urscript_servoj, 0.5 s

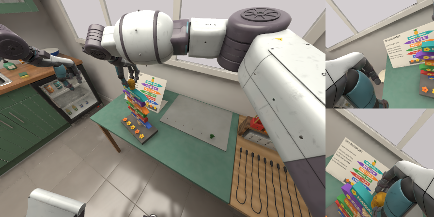R joints 113 -7 -95 87 66 -95 106, 616 315 419, 0 0 -100, 97 -23 0, 37, tips 21 30 153, 34 85 155, 8 90 155. L joints 102 100 -81 120 76 -67 33, 510 569 438, 0 0 -100, -98 -18 0, 26, tips 22 -26 153, 22 -90 155, 9 -55 93. Torso joints 550. Base. Head 12 46. Camera 132 19 752, 68 15 -71, 22 -98 0
servoj([1.9655, -0.1153, -1.6518, 1.5148, 1.1574, -1.6609, 1.8435]) # right
rq_move(175) # right
set_thumb([0.021, 0.030, 0.153]) # right
set_index([0.034, 0.085, 0.155]) # right
set_middle([0.008, 0.090, 0.155]) # right
servoj([1.7867, 1.7434, -1.4110, 2.0965, 1.3208, -1.1767, 0.5818]) # left
rq_move(199) # left
set_thumb([0.022, -0.026, 0.153]) # left
set_index([0.022, -0.090, 0.155]) # left
set_middle([0.009, -0.055, 0.093]) # left
set_torso([0.550])
set_base([0.000, 0.000, 0.0000])
set_head([0.2177, 0.7954])

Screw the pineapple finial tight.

servoj([1.9755, 0.0915, -1.6808, 1.6367, 1.2806, -1.0376, 0.9334]) # right
rq_move(157) # right
set_thumb([0.021, 0.025, 0.153]) # right
set_index([0.034, 0.091, 0.155]) # right
set_middle([0.009, 0.092, 0.155]) # right
servoj([1.7868, 1.7462, -1.4112, 2.0966, 1.3219, -1.1757, 0.5796]) # left
rq_move(200) # left
set_base([0.000, 0.000, -0.0001])
set_head([0.2166, 0.7953])
